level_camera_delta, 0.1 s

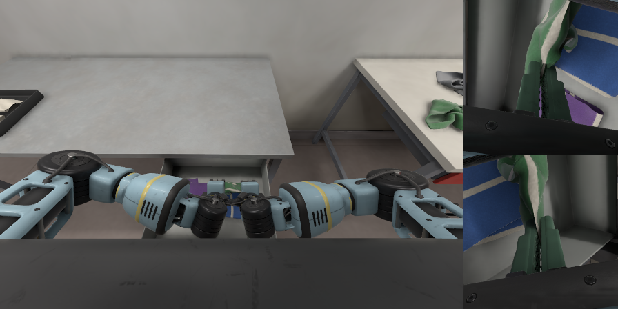R 45 547 226, -7 77 64, 0 -64 77, 4. L -39 545 229, 6 76 65, 0 65 -76, 5. Base. Head 0 55. Camera 1308, 0 82 57, 100 0 0

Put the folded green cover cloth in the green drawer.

R501520480495500500501 L500520480495499500502 B500500500 E500500
